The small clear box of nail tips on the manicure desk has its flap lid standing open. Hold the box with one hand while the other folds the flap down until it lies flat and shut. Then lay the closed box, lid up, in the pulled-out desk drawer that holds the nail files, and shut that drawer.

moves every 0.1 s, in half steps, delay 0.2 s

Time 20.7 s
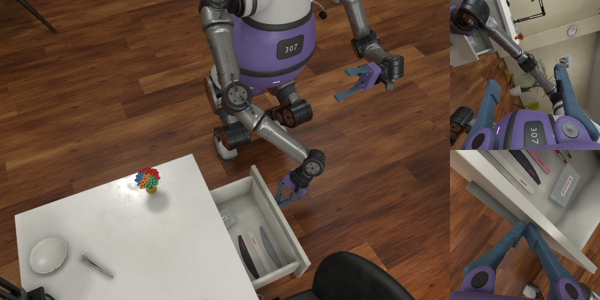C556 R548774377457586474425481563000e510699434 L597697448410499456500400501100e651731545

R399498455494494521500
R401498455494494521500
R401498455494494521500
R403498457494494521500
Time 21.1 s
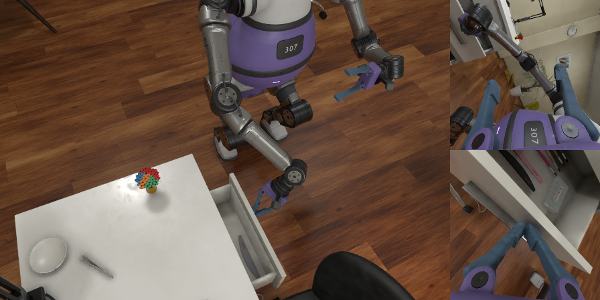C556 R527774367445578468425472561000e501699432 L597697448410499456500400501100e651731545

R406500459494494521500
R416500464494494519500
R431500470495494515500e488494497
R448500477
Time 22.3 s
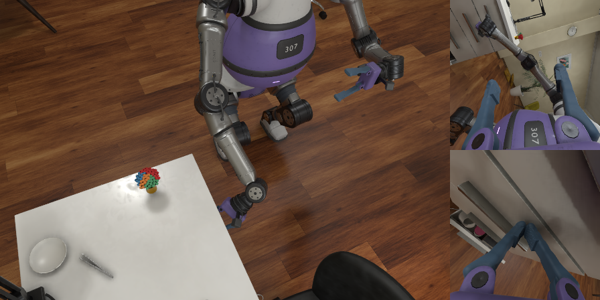C556 R491774351433561459429460557000e491698431 L597697448410499456500400501100e651731546

R511498505500500500510
R523492512500500500520
R542484518
R552472523500500500540
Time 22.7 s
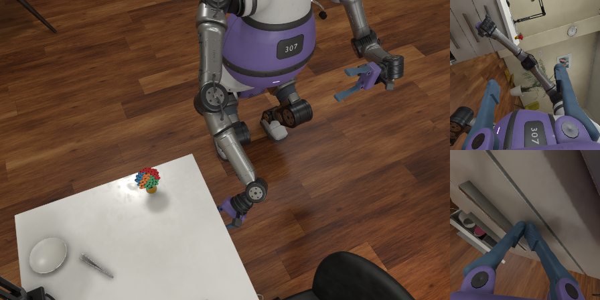C556 R492773352432561459429460558006e491698431 L597697448410499456500400501100e651731546

R559456527500500500537
R557446525500502500540
R552444523500502502531
R546450520500500502527
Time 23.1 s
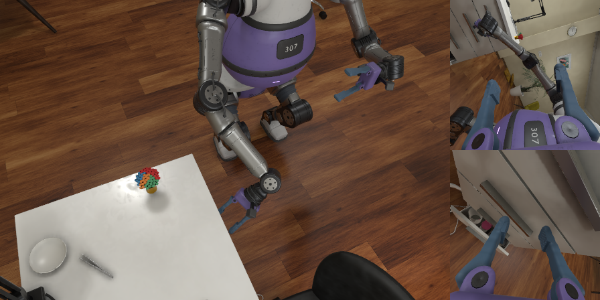C556 R503765357433561459428460557063e490694429 L597697448410499456500400501100e651731545

R534462515
R521474510
R511488505
hold
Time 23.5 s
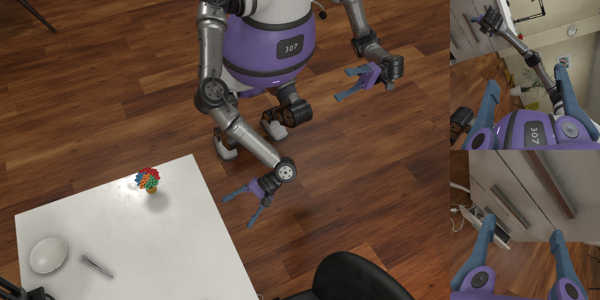C556 R512756361432561459429460557100e491690428 L597697448410499456500400501100e651731545

hold
hold
hold
hold
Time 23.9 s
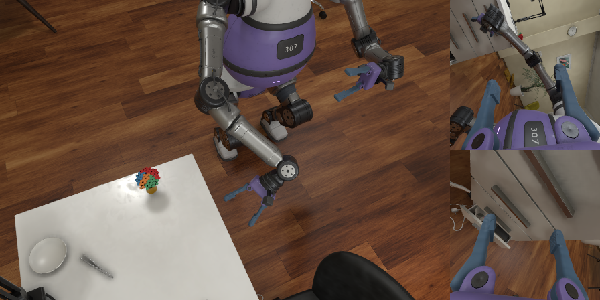C556 R513755361432561459429460558100e491689427 L597697448410499456500400501100e651731546

hold
hold
hold
hold
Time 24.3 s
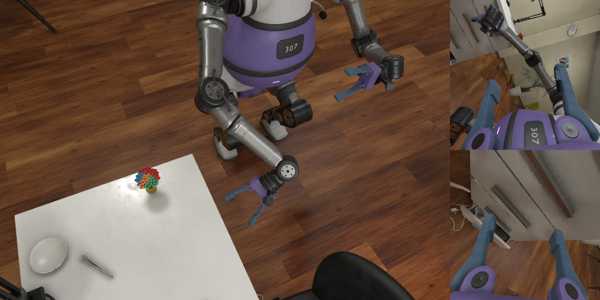C556 R513755361432561459429460558100e491689427 L597697448410499456500400501100e651731546

done
